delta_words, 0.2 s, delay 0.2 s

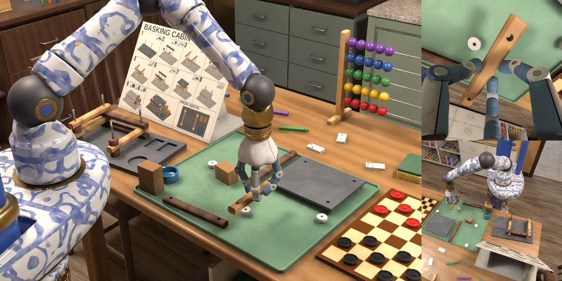R 78 750 1108, 0 100 0, 75 0 -67, 23, tips 0 -24 147, 16 10 146, -14 9 146. Base. Camera 840, -2 48 88, 100 4 0

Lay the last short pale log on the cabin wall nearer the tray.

R left 70 up 16 away 77 ccw 2 tipleft 1 close 16t500508497i496497497m504496497 B500500500
